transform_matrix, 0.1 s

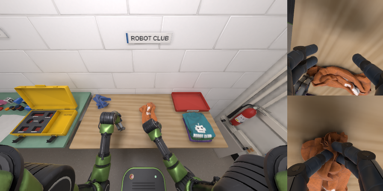R 433 -66 58, 18 18 -97, -30 95 12, 0, tips 0 -11 145, 12 2 147, -12 5 147. L 453 176 134, 1 -24 -97, 94 34 -8, 59, tips 0 39 146, 12 -37 146, -12 -38 146. Base. Head 0 48. Camera 111 0 861, 67 0 -74, 0 -100 0
right matrix: -0.938 -0.299 0.178 0.433 -0.268 0.946 0.180 -0.066 -0.222 0.121 -0.967 0.058; gripper: 0.000; thumb: 0.000 -0.011 0.145; index: 0.012 0.002 0.147; middle: -0.012 0.005 0.147
left matrix: -0.353 0.936 0.007 0.453 0.907 0.344 -0.244 0.176 -0.231 -0.080 -0.970 0.134; gripper: 0.059; thumb: 0.000 0.039 0.146; index: 0.012 -0.037 0.146; middle: -0.012 -0.038 0.146
base: 0.000 0.000 0.000
head: 0.001 0.836

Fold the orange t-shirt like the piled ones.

right matrix: -0.938 -0.299 0.172 0.431 -0.269 0.946 0.178 -0.066 -0.216 0.120 -0.969 0.053; thumb: 0.000 0.007 0.137; index: 0.012 -0.012 0.140; middle: -0.012 -0.009 0.140
left matrix: -0.352 0.936 0.006 0.453 0.908 0.343 -0.242 0.175 -0.228 -0.079 -0.970 0.132; gripper: 0.060; index: 0.012 -0.038 0.146
head: 0.001 0.838
